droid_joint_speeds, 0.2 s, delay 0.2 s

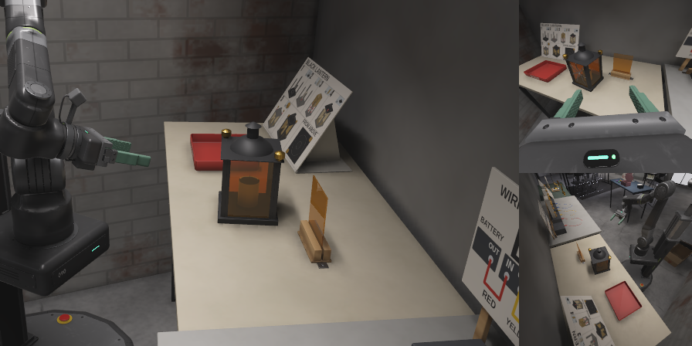R joints 46 9 99 68 95 65, 389 -81 272, 53 78 -33, 84 -54 7, 87. Torso joints 329. Base. Camera 1007 -979 738, -33 85 -42, 92 39 8

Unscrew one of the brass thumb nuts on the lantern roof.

[-1.18, -0.25, -0.22, -1.20, -1.13, 1.23, 0.62, 0.000, 0.000, 0.000, 0.00]
